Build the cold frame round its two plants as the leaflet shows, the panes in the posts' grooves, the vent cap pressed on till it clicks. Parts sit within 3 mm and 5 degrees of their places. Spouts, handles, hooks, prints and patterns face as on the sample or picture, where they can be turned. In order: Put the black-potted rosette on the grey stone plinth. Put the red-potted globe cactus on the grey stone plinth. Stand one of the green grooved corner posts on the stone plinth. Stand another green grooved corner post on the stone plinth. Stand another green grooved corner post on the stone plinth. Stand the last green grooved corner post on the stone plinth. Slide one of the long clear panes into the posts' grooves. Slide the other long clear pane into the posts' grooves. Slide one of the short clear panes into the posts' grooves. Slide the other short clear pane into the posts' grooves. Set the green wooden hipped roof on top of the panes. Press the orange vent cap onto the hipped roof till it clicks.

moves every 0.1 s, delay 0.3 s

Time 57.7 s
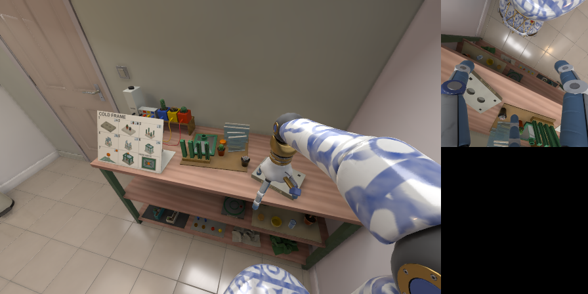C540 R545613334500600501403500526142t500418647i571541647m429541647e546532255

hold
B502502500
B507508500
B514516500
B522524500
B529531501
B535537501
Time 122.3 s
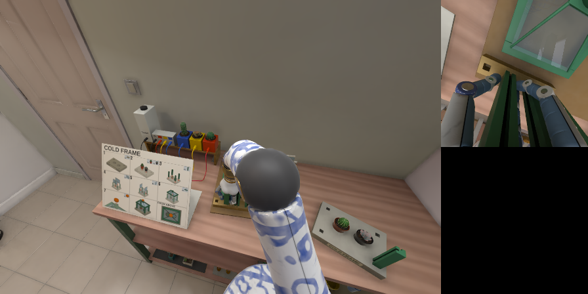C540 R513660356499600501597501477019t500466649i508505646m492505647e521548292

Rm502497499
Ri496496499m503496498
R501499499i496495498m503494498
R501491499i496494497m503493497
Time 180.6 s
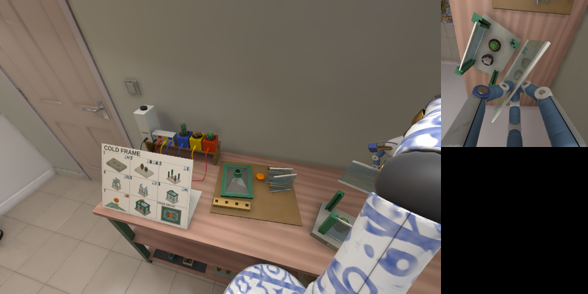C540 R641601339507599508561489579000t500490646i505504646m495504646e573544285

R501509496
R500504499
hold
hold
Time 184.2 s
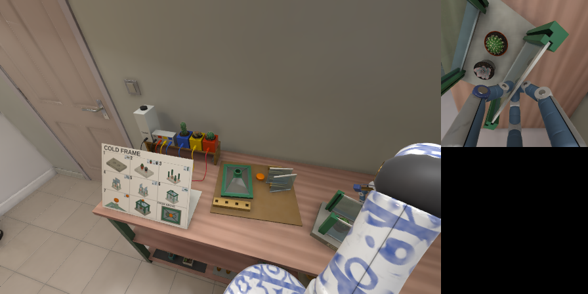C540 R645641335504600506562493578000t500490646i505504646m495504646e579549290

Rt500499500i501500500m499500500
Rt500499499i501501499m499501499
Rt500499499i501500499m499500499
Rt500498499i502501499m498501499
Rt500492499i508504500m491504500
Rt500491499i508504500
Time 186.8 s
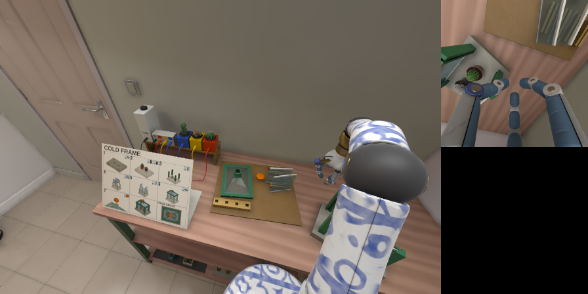C540 R609630364501600503532496595021t500481647i516509647m484509646e564549297

R459507534500489501500
R465506529500491501500
R471505524500493500500
R479504517500496500500
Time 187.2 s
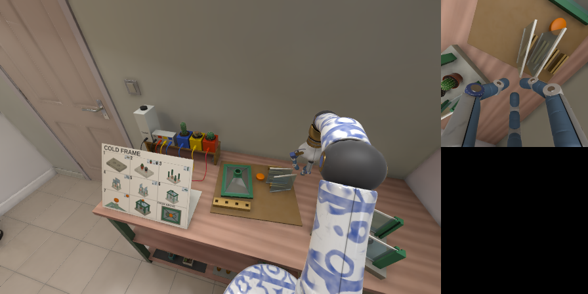C540 R593633377500600502517498599021t500481647i516509647m484509646e561553304

R486502511
R493501505
hold
hold
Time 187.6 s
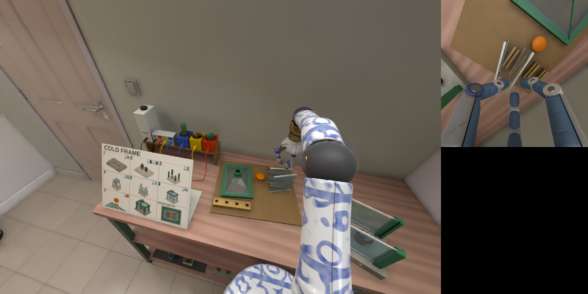C540 R579635388500600501506499600021t500481647i516509647m484509646e558559311

hold
R500499500500499500500
hold
R501505500
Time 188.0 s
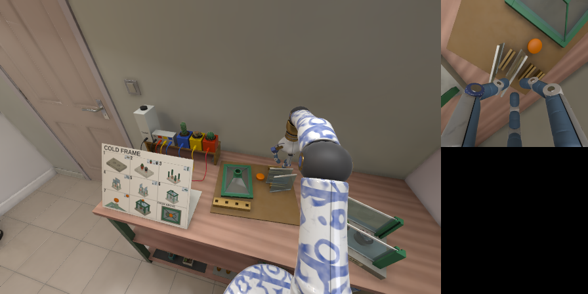C540 R578635389500600501506499600021t500481647i516509647m484509646e557559311

R501513499
R500520500e496504504
R500521500
R500519500
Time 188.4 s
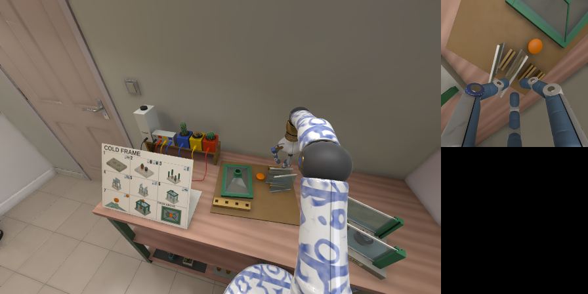C540 R578638389500600501505499600021t500481647i516509647m484509646e557560312

R500514500
R500509500
hold
hold
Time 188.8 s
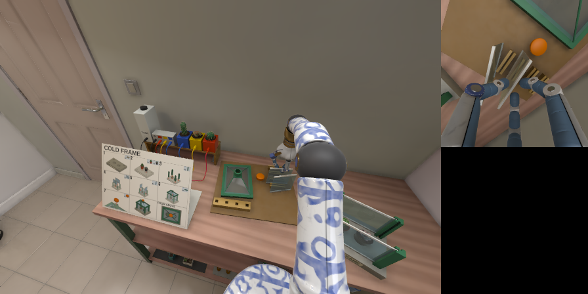C540 R578645389500600501505499600021t500481647i516509647m484509646e557562314

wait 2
Rt500503500i497499500m502499500
Rt500505500i496497500m503498500
Rt500505500i496497500m503498500
Rt500505500i495497500m504498500
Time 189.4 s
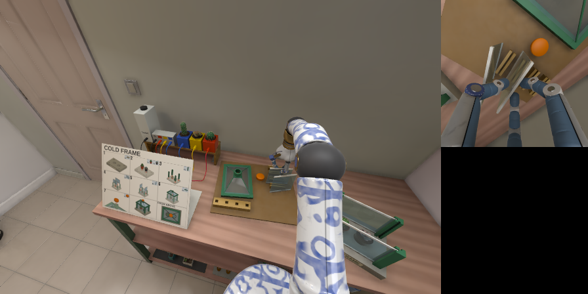C540 R578646389500600501505499600021t500481647i516509647m484509646e557562314

Rt500505500i495498500m504498500
Rt500505500i495498500m504498500
Rt500505500i495497500m504498501
Rt500500499i495496499m502499500
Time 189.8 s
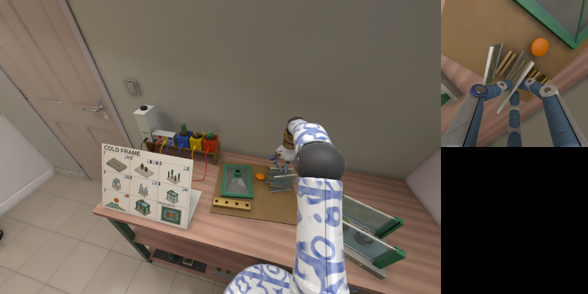C540 R578646389500600501505499600010t500488647i511506647m488507646e557562314

Rt500499499i494496499m499500500
Rt500513493i485491490m513491491
Rt500525486i475485479m525485480
Rt500532479i469481468m532481470
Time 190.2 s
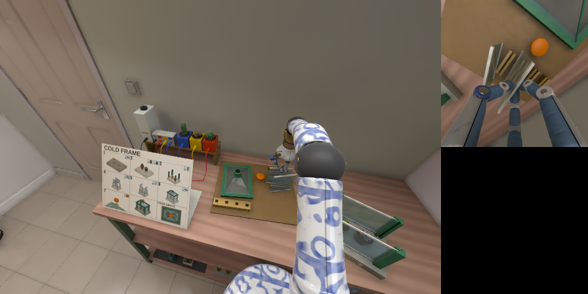C540 R578646389500600501505499600006t500488647i508505648m490506647e557562314

R500497500t500529480i469480468
R500488500t500527481i470479469m530481472
R500477500
R501465499500499500500
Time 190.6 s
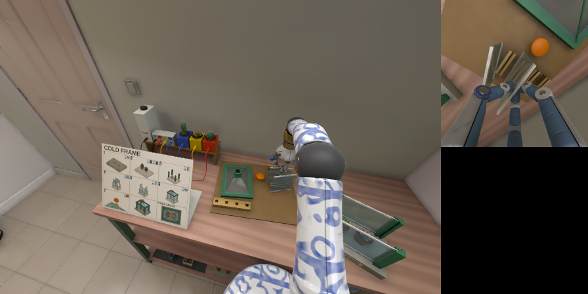C540 R578646389500600501505499600000t500492646i504505646m494505645e557562314

R502457498500497500500
R504455496500494500500
R506457493500492500500
R509462490499491500500
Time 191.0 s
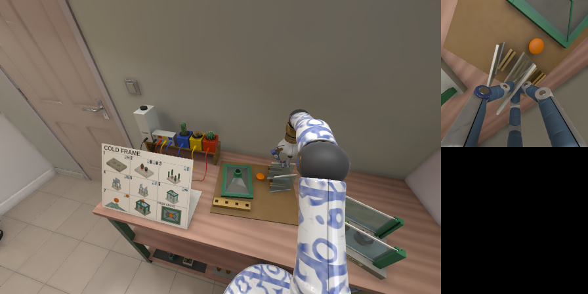C540 R579636389500600501504499600000t500492646i504505646m494505645e557560312

R512465487499491500500
R515470485500492500500
R517473482500492500500
R520477477499491500500
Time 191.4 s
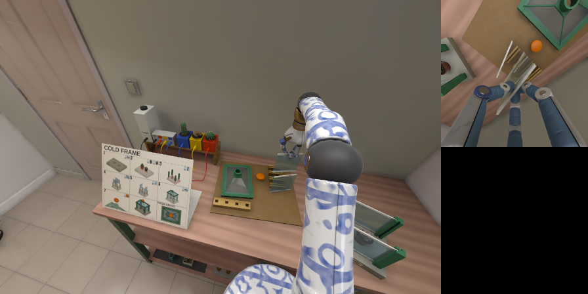C540 R581619385500600501493499600000t500492646i504505646m494505645e558556308

R523480474499491500500
R527483471500490500500
R529487468500490500500
R530491466499489500500
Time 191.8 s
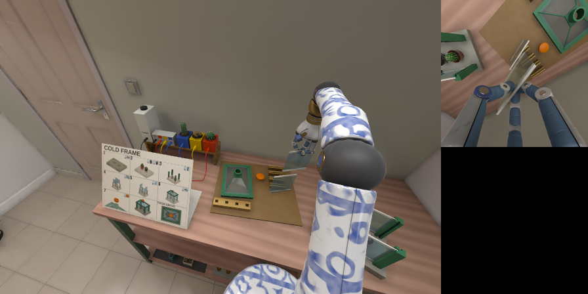C540 R590607376500600501479499598000t500492646i504505646m494505645e561550300

R531495465499489500500
R534498463499489500500
R536500460500488500500
R538501457500487500500
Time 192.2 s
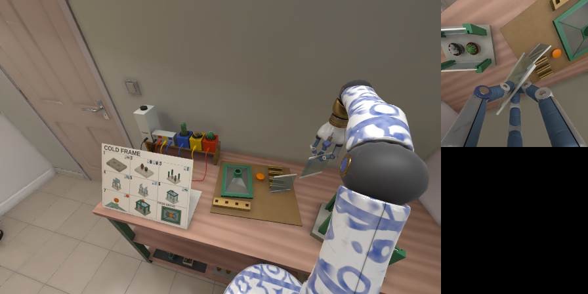C540 R601604364500600501466499594000t500492646i504505646m494505645e564545293

R539502456499487500500
R539502457499487500500
R539502457499486500500
R539502456500486500500
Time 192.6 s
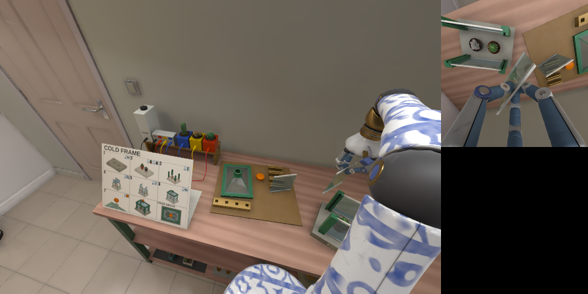C540 R618604345499600501448499585000t500492646i504505646m494505645e568541281

R539502456500487500500
R538502458499487500500i471479470
R536502461499488500500
R531502466500491500500
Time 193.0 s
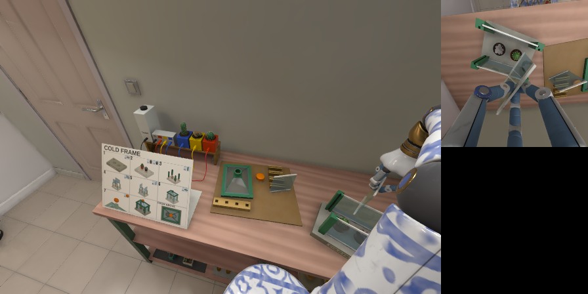C540 R634605326499600501432499574000t500492646i504505646m494505645e572540275

R525501471500494500500
R518501480500496499500
R512500487
R506499493
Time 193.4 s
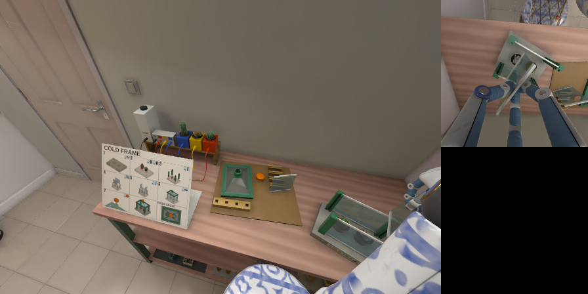C540 R647606312499600500423499564000t500492646i504505646m494505645e578541272

R502499498
hold
hold
R499500500499500500500
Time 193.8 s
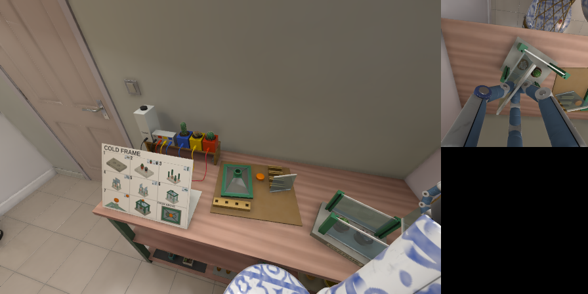C540 R651607308499600500422499562000t500492646i504505646m494505645e579541272

R499502500499499500500
R500504500499499499500
R500505500499498499500
R499505500498498498500
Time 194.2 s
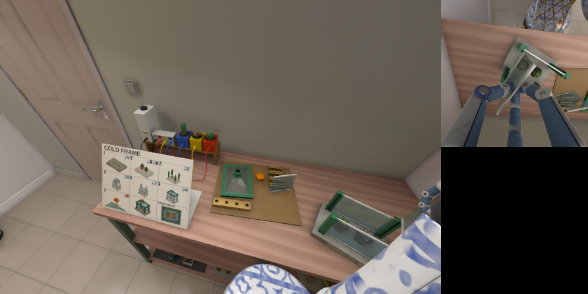C540 R651607308499600499422500562000t500492646i504505646m494505645e579541272

R499504500
R500502500
R501502500
R500504500
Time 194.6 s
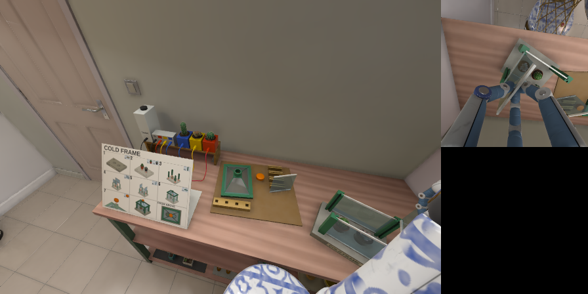C540 R651609308502600497420503560000t500492646i504505646m494505645e579541272

R499505500
R500503500
R500501500
hold
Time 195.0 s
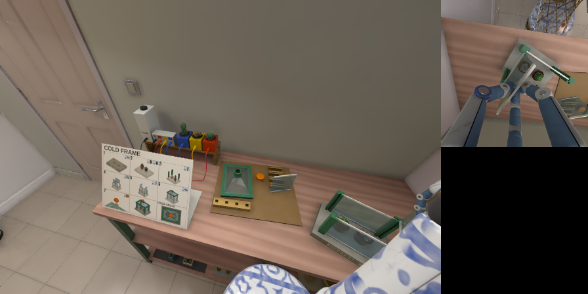C540 R651611308502600497420503560000t500492646i504505646m494505645e578541272

hold
R500508499t500528480i472478470
R500517500
R500525500
R500529500500499500500
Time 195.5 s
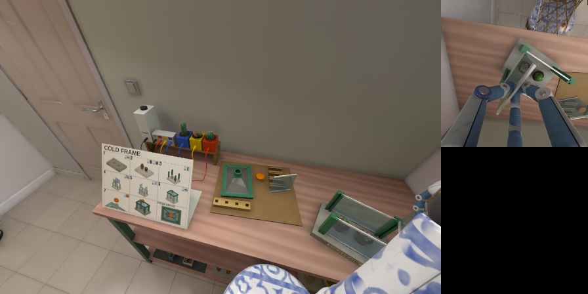C540 R651612308502600497420503560000t500492646i504505646m494505645e579541272

R500531500
R500532500
R499531500
R499529500
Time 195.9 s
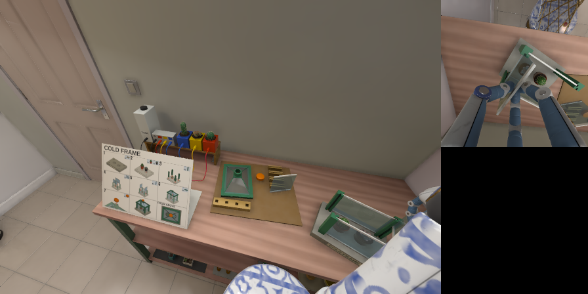C540 R651623308502600497420503560000t500492646i504505646m494505645e580543274

R499525500
R500520500
R500515500
R500510500
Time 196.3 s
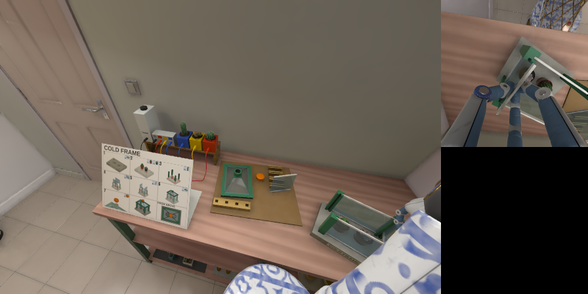C540 R651636308502600497420503560000t500492646i504505646m494505645e583545276

hold
R499501500
Ri472478471
hold
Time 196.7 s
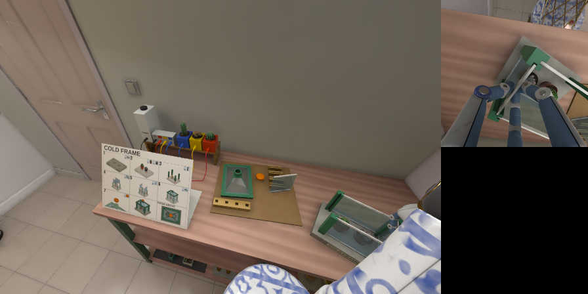C540 R651641308502600497420503560000t500492646i504505646m494505645e584546277

Rt500522486i477483480m524485481
Rt500508496i492493495m509494495
R500499500t500499500i501500500m499500500
Rt500499500i501500500m499501500
Rt500499499i501501499m499501499
Rt500499499i501501499m499501499
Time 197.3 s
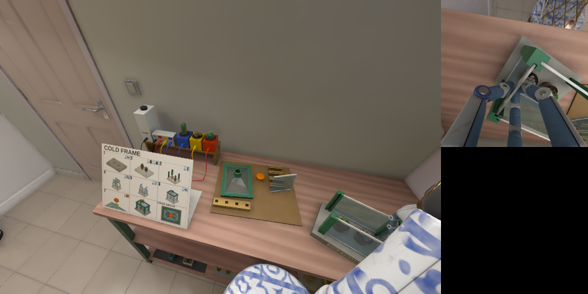C540 R651641308502600497420503560003t500489647i506506647m493506645e584546277

Rt500495499i506503499m495502500
Rt500492500i509503500m493503501
hold
Ri506501501m495502501
R500498500
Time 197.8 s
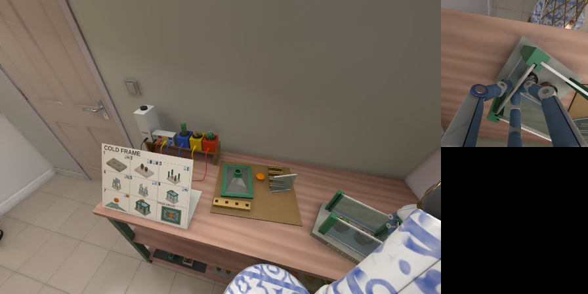C540 R651642308502600497420503560009t500486646i508508645m490507645e584546277

R500488500m498500501
R500478501t500501500
R497475503i501500500
R494478506500502500500
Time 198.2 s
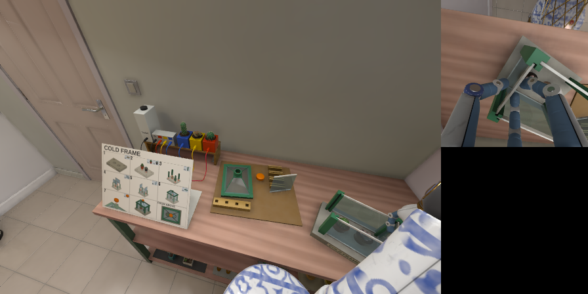C540 R651640308502600497420503560021t500480646i515509646m484510646e584545276

R488482513500504500500
R481486518500506500500
R474490525500508500500
R469493530500511500500
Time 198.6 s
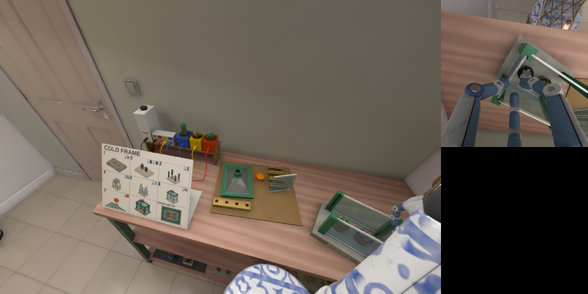C540 R648630311502600497421503562022t500481646i516509646m483510647e580543275

R464497535500512500500
R461500538501513500500
R459503540501514500500e483499513
R458505540501514500500
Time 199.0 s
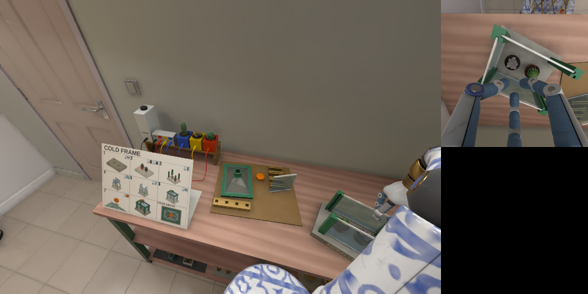C540 R636628323502600497431504572022t500481646i516509646m483510647e574541277

R458506541501514500500
R459506540501514500500
R459506540501514501500
R458507540501514501500
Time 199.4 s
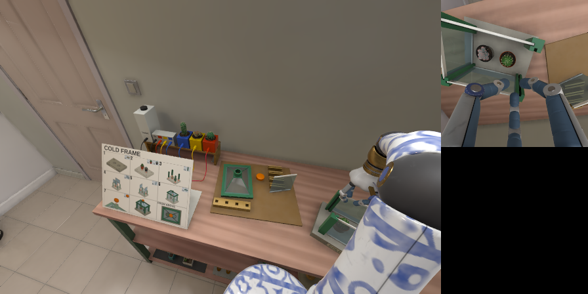C540 R619629340502600498447503585022t500481646i516509646m483510647e568541283

R459506540502514500500
R459506539502514500500
R460506538501514500500
R462506537501513500500
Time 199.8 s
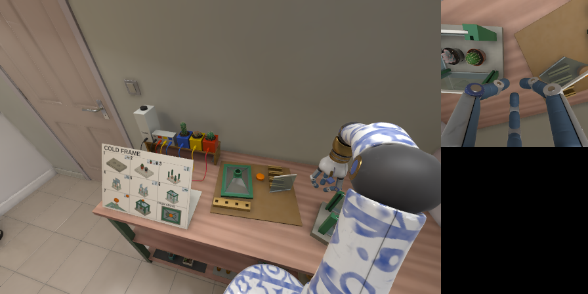C540 R601632357501600499465501594022t500481646i516509646m483510647e563544291

R467506532501511500500
R473504525501508501500
R481503518
R488502513501501500500
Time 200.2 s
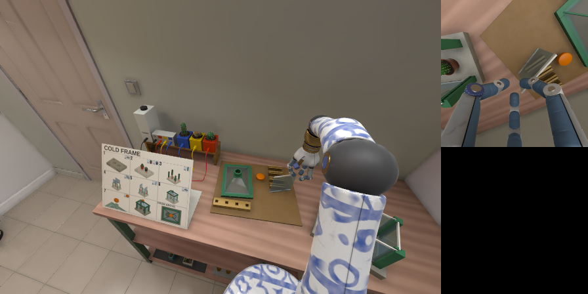C540 R586634372501600499483501599022t500481646i516509646m483510647e558549300

R494501507
R498500502
hold
hold
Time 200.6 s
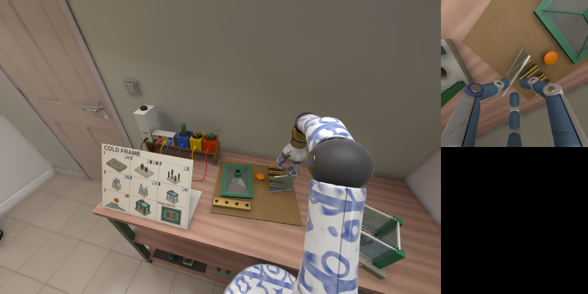C540 R580636378500600500487500599022t500481646i516509646m483510647e557551303

hold
hold
R500508500
R500517500
R500522500
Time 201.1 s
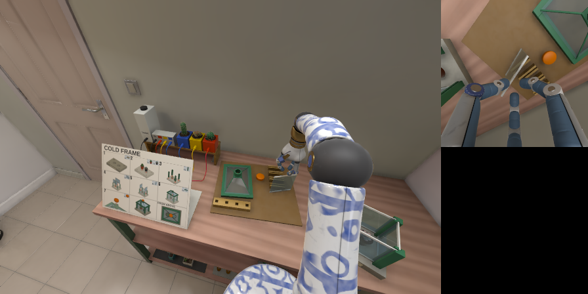C540 R580635378500600500487500599022t500481646i516509646m483510647e556552303

R500521499501500501500
R500517499
R500511500
R500505500
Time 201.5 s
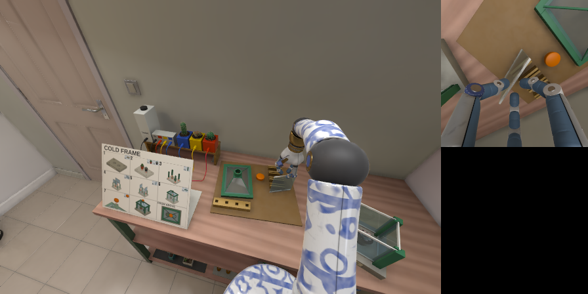C540 R580642378500600500487500599022t500481646i516509646m483510647e557553305

hold
hold
R500500500
Rt500502500i498499500m503499500
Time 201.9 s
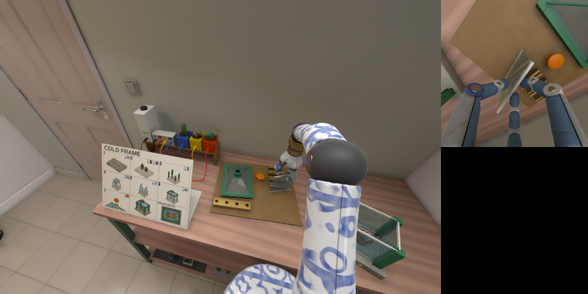C540 R580646378500600501487499599022t500481646i516509646m483510647e557554306

Rt500504500i496498500m505497500
hold
Rt500504500i496498500m505497499
Rt500504500i496498500m505497499
Rt500504500i496498500m505497500
Rt500504500i496497500
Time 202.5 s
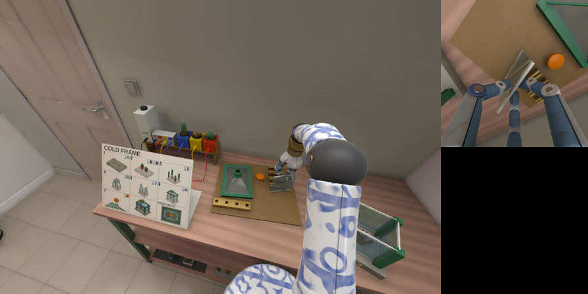C540 R580647378500600501487499599014t500485646i513508646m487507647e557554306

Rt500499500i496497500m499500500
Ri495497500
Ri495497499
Rt500506498i493496496m507496497
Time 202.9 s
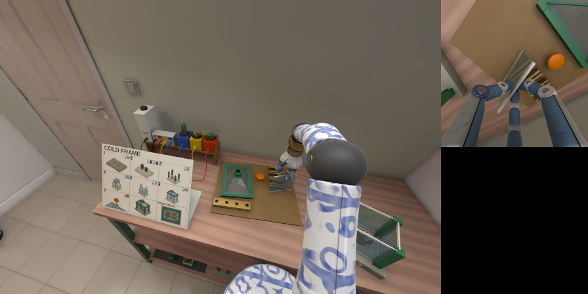C540 R580646378500600501487499599006t500488647i510506647m491505647e557554306

Rt500517492i481489486m520488487
Rt500526484i471483473m531483475
Rt500528481i469481469m532482471
R500498500m531482471
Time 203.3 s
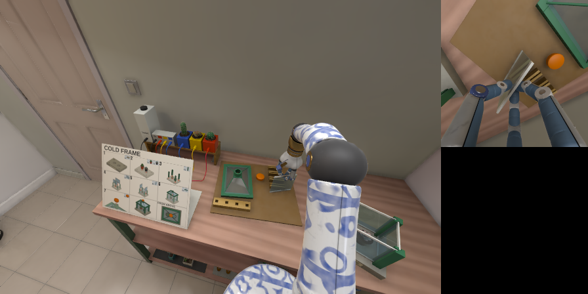C540 R580647378500600501487499599003t500488646i506504647m492505646e557554306

R500490500
R500480500
R500470500500499500500
R501465499500497500500
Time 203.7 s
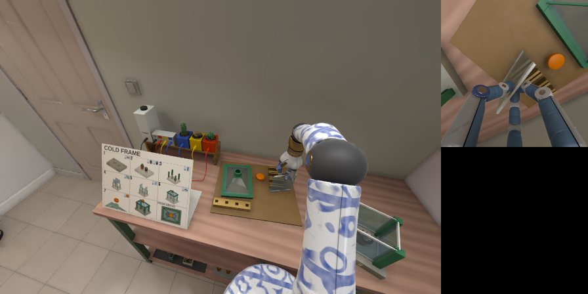C540 R580646378500600501487499599000t500490645i504504645m494504645e557554306

R503466497500494500500
R506468494500491500500
R509471491500490500500
R511473488500490501500
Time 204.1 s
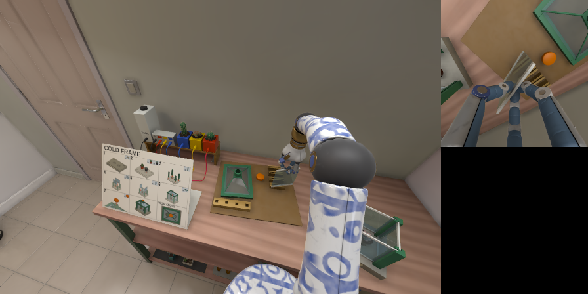C540 R580632377500600501482499598000t500490645i504504645m494504645e557550301

R513476485500490501500
R516477483500489501500
R518479480500488500500
R521482477500488500500
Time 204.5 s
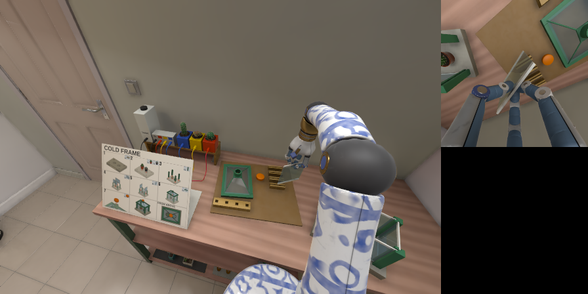C540 R585621372499600502468498595000t500490645i504504645m494504645e559547296

R525483472500487500500
R530482467500485501500
R533482463500483501500
R533482462500482501500
